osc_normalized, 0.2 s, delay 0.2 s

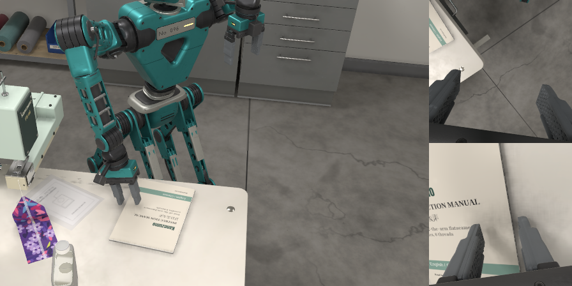R 381 -381 28, 26 10 -96, -76 -59 -27, 43. L 410 -5 402, 0 0 -100, 0 100 0, 94. Camera 1360 -998 1155, -57 54 -62, 65 76 7

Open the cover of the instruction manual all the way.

[0.001, -0.001, -0.034, 0.000, 0.000, 0.000, 0.08, 0.000, 0.000, 0.000, 0.000, 0.000, 0.000, -1.00]
